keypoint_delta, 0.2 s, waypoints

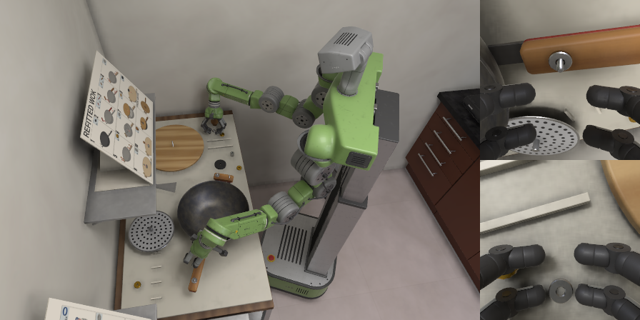R -109 1309 1238, -4 92 -38, -100 0 10, 21, tips 18 -18 131, 18 19 131, -18 20 131, -18 -20 131. L -142 1208 527, -37 92 14, -35 0 -94, 37, tips 18 27 130, 18 -26 131, -18 -27 131, -18 27 131. Base. Camera 1327, 2 78 63, 100 -2 0

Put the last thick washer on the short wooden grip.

R500503500497500499506500498t500499499i500497498m500497499r500502499 L500500500t500501500i500500500m500500500r500499501 B500500500
